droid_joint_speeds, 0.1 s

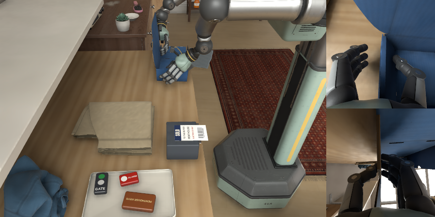R joints 79 50 -111 68 -25 54 -48, 621 -221 54, 5 84 -54, -100 5 -1, 0, tips 0 -8 142, 23 8 145, 0 7 145, -23 6 145. L joints 94 2 -127 102 -57 -52 -85, 592 -4 40, 74 -7 -67, -8 -100 1, 59, tips 0 38 144, 23 -38 146, 0 -38 146, -23 -38 146. Torso joints 727. Base. Camera 601 1086 721, 0 -77 -64, -100 1 -1

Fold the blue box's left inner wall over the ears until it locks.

[0.00, 0.00, 0.00, 0.00, 0.00, 0.00, 0.00, 1.00, 0.000, 0.000, 0.000, 0.000, 0.000, 0.000, 0.000, 0.000, 0.000, 0.000, 0.000, 0.000, 0.00, 0.00, 0.00, 0.00, 0.00, 0.00, 0.00, 0.62, 0.000, -0.017, -0.002, 0.000, 0.016, 0.001, 0.000, 0.016, 0.001, 0.000, 0.016, 0.001, 0.000, 0.000, 0.000, 0.00]
